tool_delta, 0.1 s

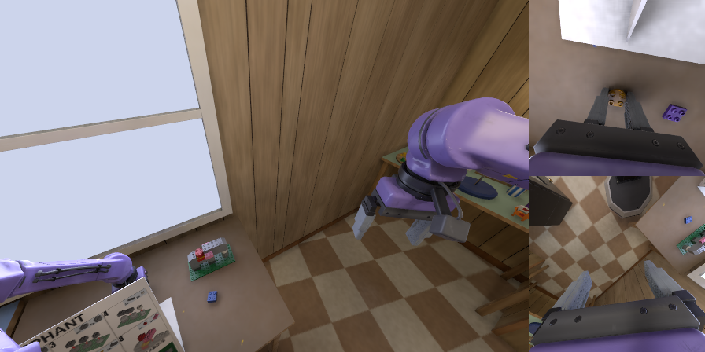R 242 305 207, 0 100 0, -99 0 13, 94. L -475 781 263, 0 100 0, -83 0 -56, 31. Base. Camera 794, 0 61 79, 100 0 0

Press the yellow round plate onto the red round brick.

R500500500 L500500500500500500489 B500500500
